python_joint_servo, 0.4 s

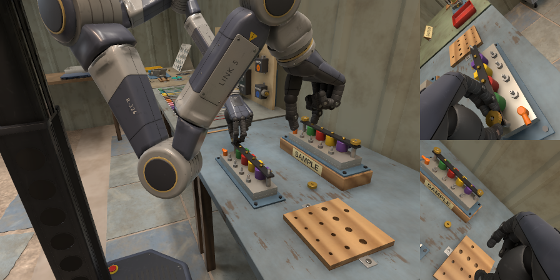R joints 50 36 -17 111 37 -110 -19, 441 -354 252, 0 0 -100, 99 17 0, 23, tips 15 21 124, 15 73 125, 7 44 74, -10 40 66, -21 39 59. L joints 5 101 -145 83 10 19 83, 439 -28 85, 0 0 -100, -2 100 0, 16, tips 15 -30 124, 23 -61 125, 6 -62 124, -10 -43 56, -22 -41 51. Torso joints 636. Base. Camera 130 -728 425, 28 87 -41, 94 -33 -5
right.servo_j([0.868, 0.622, -0.301, 1.938, 0.642, -1.924, -0.328])
right.gripper.move(0.023)
right.move_thumb(0.015, 0.021, 0.124)
right.move_index(0.015, 0.073, 0.125)
right.move_middle(0.007, 0.044, 0.074)
right.move_ring(-0.010, 0.040, 0.066)
right.move_little(-0.021, 0.039, 0.059)
left.servo_j([0.096, 1.758, -2.539, 1.441, 0.174, 0.330, 1.450])
left.gripper.move(0.016)
left.move_thumb(0.015, -0.030, 0.124)
left.move_index(0.023, -0.061, 0.125)
left.move_middle(0.006, -0.062, 0.124)
left.move_ring(-0.010, -0.043, 0.056)
left.move_little(-0.022, -0.041, 0.051)
torso.move(0.636)
base.move(0.000, 0.000, 0.000)

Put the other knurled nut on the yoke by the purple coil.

right.servo_j([0.867, 0.630, -0.297, 1.938, 0.646, -1.932, -0.324])
right.gripper.move(0.022)
right.move_middle(0.007, 0.044, 0.073)
left.servo_j([0.020, 1.530, -2.232, 0.951, -0.469, 1.163, 1.176])
left.gripper.move(0.001)
left.move_thumb(0.014, -0.043, 0.121)
left.move_index(0.023, -0.056, 0.124)
left.move_middle(0.006, -0.057, 0.123)
left.move_ring(-0.010, -0.044, 0.056)
left.move_little(-0.021, -0.041, 0.052)
torso.move(0.633)
